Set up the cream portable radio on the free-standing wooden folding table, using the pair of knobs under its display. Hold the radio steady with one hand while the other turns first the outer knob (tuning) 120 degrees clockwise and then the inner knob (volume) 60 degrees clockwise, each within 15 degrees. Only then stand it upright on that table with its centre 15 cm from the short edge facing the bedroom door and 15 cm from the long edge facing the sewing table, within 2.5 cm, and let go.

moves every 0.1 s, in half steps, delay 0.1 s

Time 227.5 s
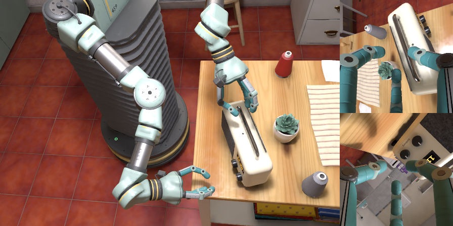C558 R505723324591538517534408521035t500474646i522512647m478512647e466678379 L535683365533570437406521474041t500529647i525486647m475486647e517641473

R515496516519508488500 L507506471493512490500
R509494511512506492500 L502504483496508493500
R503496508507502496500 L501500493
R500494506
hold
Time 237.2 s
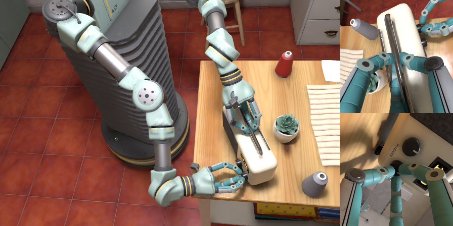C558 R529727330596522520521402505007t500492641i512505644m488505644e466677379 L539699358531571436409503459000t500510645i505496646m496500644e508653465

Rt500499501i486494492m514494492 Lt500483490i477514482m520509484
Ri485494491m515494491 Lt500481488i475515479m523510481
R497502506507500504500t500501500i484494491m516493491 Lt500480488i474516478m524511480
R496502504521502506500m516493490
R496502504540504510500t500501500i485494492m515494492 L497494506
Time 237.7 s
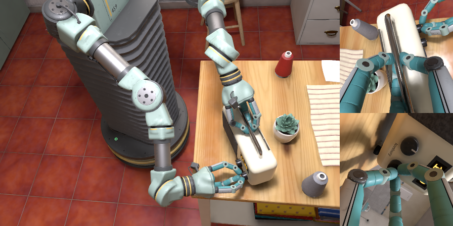C558 R529727330595522521522402501004t500494640i512504644m488504644e465677379 L539699358531571436409503459000t500510645i505496645m496500644e508653465

R496504504561508513500t500498501i487495493m513495493
R496504504577508517500t500497501i488496494m512496493
R496502504586510520500t500489506i503505503m498504502 Lt500485492i480512485m518508487
R496502504589508522500t500491506i504505504m497504503 Lt500487492i481511486m517507488
R497500506589510522500i504505504
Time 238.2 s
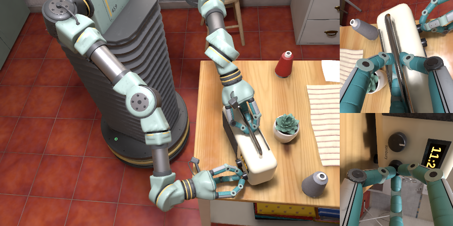C558 R529727330595520525530415457010t500488644i512506645m488507645e462677375 L539699358531571436409503459000t500511645i505496646m496500644e508653465

R499496504581508518500i504504503m498502501e454526476 Lt500485492i480513485m518508487
R499494507567508516500m500500499 Lt500483490i477514482m521510484
R496494507547504511500 Lt500484491i479513484m520509486
R496494507i500500499m500499500 Lt500486492i481512486m517507488
R496492507511502502500i498498499
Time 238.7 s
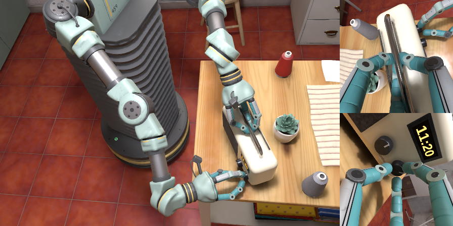C558 R529728330594518530535450421019t500484647i516511648m486509646e456680371 L539699358531571436409503459000t500511645i505496646m496500644e509653465

hold
R496494507
hold
Ri499499499
hold
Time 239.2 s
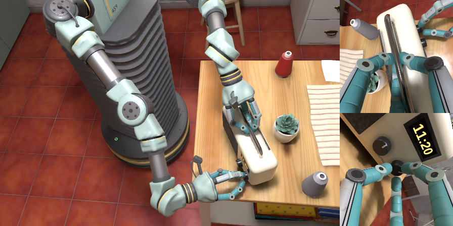C558 R529728330594517530535453419018t500484647i515509647m485508647e455681370 L539699358531571436409503459000t500511645i505496646m496500644e508653465

Ri499499499
Ri499498499
R495494509
R493492510
Ri498499499
R496492510
Ri499500500
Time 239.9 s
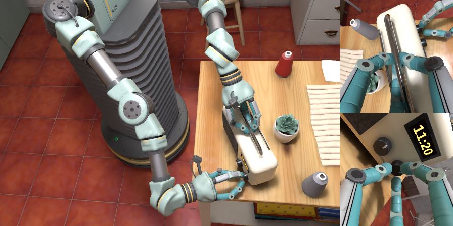C558 R529728330594517530535453419017t500484647i514508646m485508647e456680371 L539699358531571436409503459000t500511645i505496646m496500644e508653465

hold
Ri500500501
Rt500496500i504502501m497502500
R493494507t500491500i510506501m492505500
R489492506496500499500i511506500
R482490502484500493500i506504500m495503500
R477486504473498488500i502501500 L497492506
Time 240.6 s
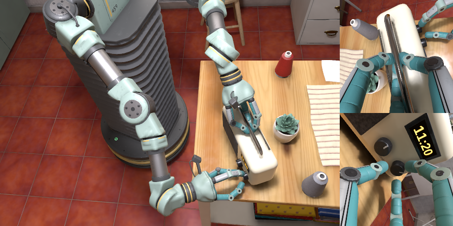C558 R528728330594517530534452420033t500476647i522513647m479512647e456680371 L539699358531571436409503459000t500511645i505496646m496500644e509653465

R479486505464498483500 L497490506
R482486508458498480500i499499500 L496488504500502500500
R485486508457500479500 L495484506t500485492i480513485m519508487
R486486509457500482500 L495482506500504500500t500483490i477514482m521510484
R486486509457502482500 L497478506t500481488i475516479m524511481
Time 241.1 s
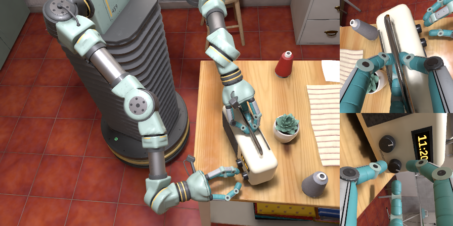C558 R525726330596513527527428436034t500475647i522513647m478513647e459680374 L539698357530571436408503460000t500511646i505496646m496500644e508653465

R488486508457502482500 L499476507499504499500t500479487i474516478m525511480
R489486509457502482500 L497476509
R488488508456502483500 L497478509
R490490507456502483500 L495476509500502500500
R492492509456502483500 L495476509499504501500
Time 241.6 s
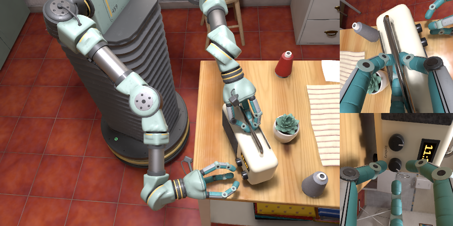C558 R523724330597508522516409462034t500475647i522513647m478513647e462681378 L539696357529571436408503462000t500511645i504495646m496501644e509651466

R493492507456504483500 L495478509
R493492507457504485500 L496480507
R493492507457504485500
R495494506458504486500 L497486509
R496494507469504490500
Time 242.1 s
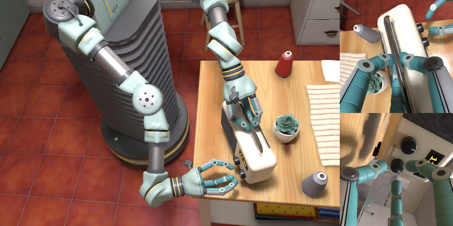C558 R523724330598503518505400492034t500475647i522513647m478513647e463683380 L539693357528571435407503464000t500511645i504495646m496501644e510650466

R497494506
hold
hold
hold
hold
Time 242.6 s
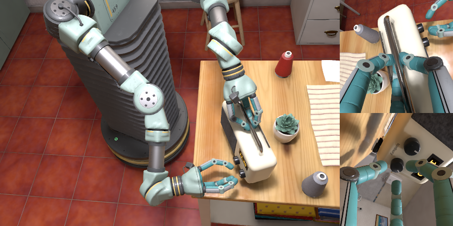C558 R523723330599502516501400503034t500475647i522513647m478513647e464684382 L539693357528571435407503464000t500511645i504495646m496501644e510650466

hold
R497494503 L496488507
hold
L496488507
hold
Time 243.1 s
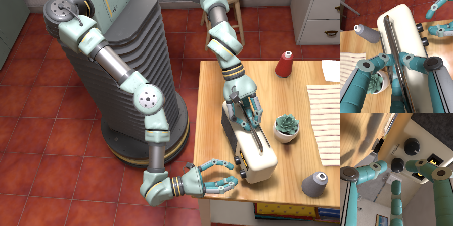C558 R523723330599502516501400503034t500475647i522513647m478513647e464684381 L539693357528571435407503464000t500511645i504495646m496501644e510650466

hold
R502492504503496500500
R507490504507494501500
R514490502514490502500
R521490503517488502500
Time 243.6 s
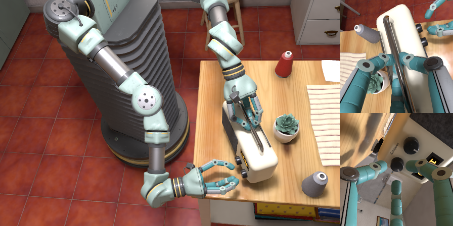C558 R524723330598502518501400500034t500475647i522513647m478513647e463684380 L539693357528571435407503464000t500511645i504495646m496501644e510650466

R523490505517488502500
R519490506514490502500
R513490509
R509492511
hold
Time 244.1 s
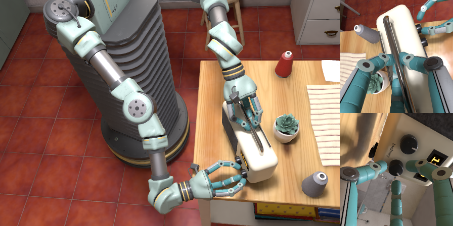C558 R529723330597501525503401490034t500475647i522513647m478513647e457684374 L539693357528571435407503464000t500511645i504495646m496501644e510650466

hold
hold
Rt500505500i496498500m504498500
Rt500506500i495497500m505497500
R497494509t500506500i495497500
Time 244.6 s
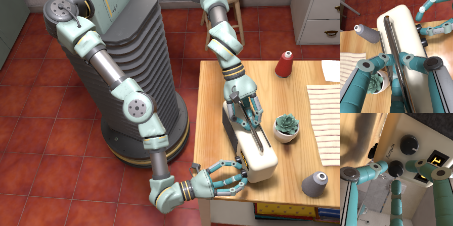C558 R529723330597501525503401490031t500477647i521512647m480512647e457684374 L539693357528571435407503464000t500511645i504495646m496501644e510650466

Rt500505500i495497500m505497500
Rt500504498i495497497m505497497 Li475517478
R496492507t500511495i487493493m513492493
Rt500512494i486492492m514492492
Rm514492493
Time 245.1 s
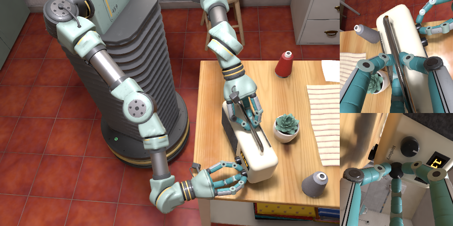C558 R530723330597501525503401490020t500482646i516509646m484509646e457684374 L539693357528571435407503464000t500511645i504495645m496501644e510650466

Rt500511495i486492493
Rm514492493
R495492509501500501500
R495492509513500504500
R496492507530500506500
R496492507554500512500
R496492507571500517500
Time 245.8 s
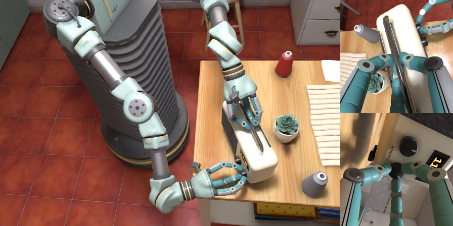C558 R530722330597501525506402480019t500482646i516509646m484509646e457683374 L539693357528571435407503464000t500511645i504495645m496501644e510650466

R495494509581500521500
R496492507584500521500
R496492507573500519500
R496492507557500515500
R495494509536500509500
